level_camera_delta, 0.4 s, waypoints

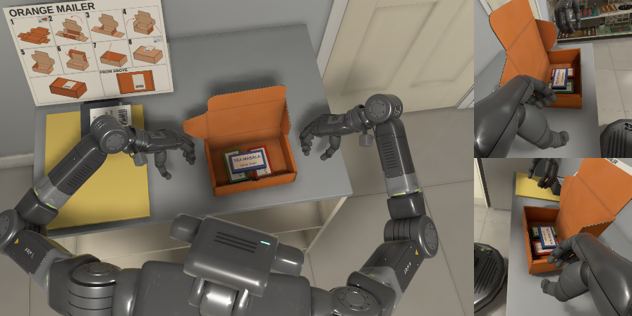R 236 1110 525, -14 94 -30, -93 -3 36, 29, tips 15 25 125, 21 69 125, 4 69 125, -13 70 121, -27 71 110. L -120 1105 480, 28 91 -30, -79 4 -62, 54, tips 15 -8 124, 21 -77 125, 4 -78 125, -12 -79 121, -27 -84 110. Base. Camera 2048, 2 91 42, 100 -2 0

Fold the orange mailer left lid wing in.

R442502485523478492500t500500500i500500500m500499501r500501500l500500500 L467499535481456473491t500494500i501503500m500502500r500503500l500503500 B500500500
